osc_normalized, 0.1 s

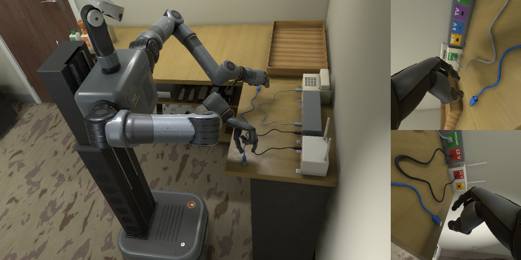R 480 18 59, 13 -67 -73, 99 2 15, 15, tips 17 24 123, 25 68 125, 6 44 75, -13 40 67. L 520 425 65, 24 63 -74, -97 20 -15, 14, tips 17 -25 123, 25 -68 125, 6 -43 75, -13 -40 66. Base. Camera 559 -811 1002, -22 68 -70, 97 18 -14

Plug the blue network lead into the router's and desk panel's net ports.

[-0.018, 0.010, -0.030, 0.009, 0.005, -0.062, 0.68, 0.000, 0.000, 0.000, 0.000, 0.000, 0.000, 0.000, 0.000, 0.000, 0.000, 0.000, 0.000, -0.025, 0.042, -0.035, 0.000, -0.006, 0.097, 0.70, 0.000, 0.000, 0.000, 0.000, 0.000, 0.000, 0.000, 0.000, 0.000, 0.000, 0.000, 0.000, 0.000, 0.000, 0.000]
